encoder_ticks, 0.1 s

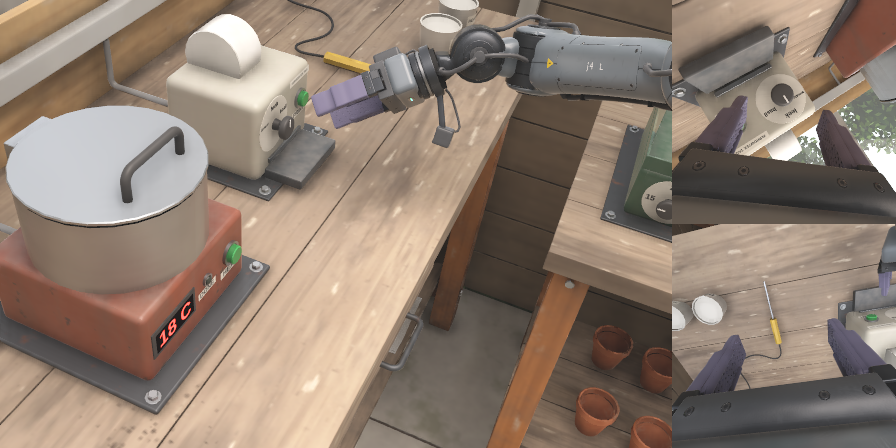R joints 92 16 -111 74 -71 7 149, 556 -108 1189, 0 0 -100, 0 100 0, 94. L joints 15 -1 -46 59 59 -28 -23, 578 152 1018, 79 40 -47, 0 76 65, 80. Torso joints 723. Camera 250 968 1584, 26 -70 -66, -91 -41 8
3090,2229,788,2889,1242,2128,3743,94,2214,2031,1522,2717,2718,1726,1788,80,723

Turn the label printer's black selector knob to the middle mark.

3090,2228,788,2889,1242,2128,3743,94,2179,2036,1498,2793,2778,1712,1733,80,723
